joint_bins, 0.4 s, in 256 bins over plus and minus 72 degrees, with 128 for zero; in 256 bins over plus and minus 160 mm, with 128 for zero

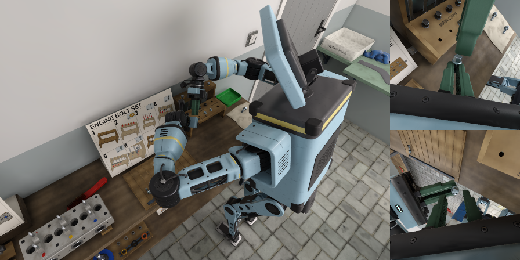R joints 101 -1 -80 66 117 -81 45, 428 150 204, -44 47 -76, 19 -78 -60, 30. L joints 85 70 -73 125 104 -52 -13, 405 181 169, 12 -68 -72, -88 -41 25, 6. Torso joints 473. Base. Camera -87 753 1002, 42 -50 -76, -71 -70 7

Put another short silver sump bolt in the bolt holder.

125 127 127 129 126 131 129 69 128 128 128 128 128 128 128 0 128 128 128 128
